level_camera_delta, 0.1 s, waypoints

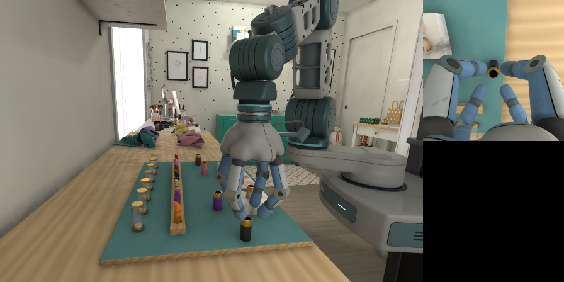R 74 198 388, 0 100 0, -59 0 -81, 37, tips 0 -28 157, 28 0 157, 0 28 157, -28 0 158. Base. Camera 282, 0 20 98, 100 -2 0

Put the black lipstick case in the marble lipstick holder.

R499501497500500501501t500500500i500500500m500501500r499500500 B500500500
